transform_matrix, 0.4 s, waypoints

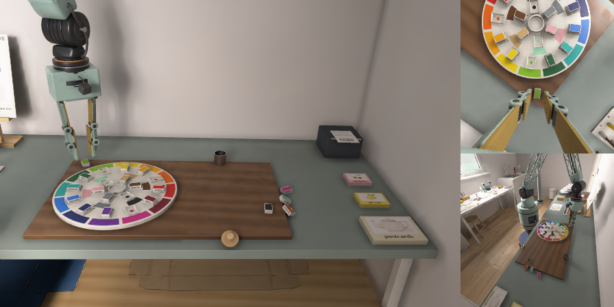R 614 225 63, 0 0 -100, -94 34 0, 33. Base. Camera 68 -699 566, 72 53 -45, 61 -79 5
matrix: -0.337 -0.941 0.000 0.614 -0.941 0.337 0.003 0.225 -0.003 0.001 -1.000 0.063; gripper: 0.033
base: 0.000 0.000 0.000

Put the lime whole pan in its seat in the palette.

matrix: -0.337 -0.942 0.001 0.614 -0.942 0.337 0.003 0.226 -0.003 0.000 -1.000 0.042; gripper: 0.027
